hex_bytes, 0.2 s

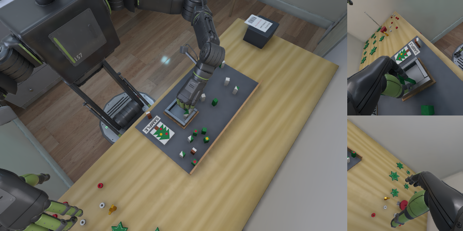R -267 398 -16, 0 100 0, 77 0 -64, 96, tips 15 -12 123, 21 106 124, 4 106 125, -13 107 122, -28 104 102. L 23 611 318, -1 100 -2, 66 2 75, 4, tips 15 -34 125, 15 -61 126, 7 -44 69, -10 -40 61, -22 -40 55. Base. Camera 672, -4 92 40, 100 4 0

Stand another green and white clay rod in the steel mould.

8008008008008008000008008008008008008008008008008008008008008008008007F8815800800800F907F983D80E7F37CB810800800800802800801800800800800800800
